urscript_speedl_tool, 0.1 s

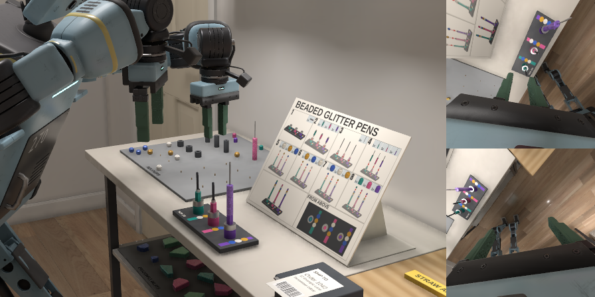R -132 321 1177, 0 100 0, -11 0 -99, 110. L -19 429 1521, 1 100 -1, -77 0 -64, 32. Base. Camera 1454, 0 30 96, 100 0 0

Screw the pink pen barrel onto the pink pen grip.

speedl(in_tool([0.000, 0.000, 0.000, 0.00, 0.00, 0.00]), a=5) # right
rq_move(0) # right
speedl(in_tool([-0.177, -0.129, 0.026, 0.02, -0.02, -0.63]), a=5) # left
rq_move(182) # left
set_base([0.000, 0.000, 0.00])
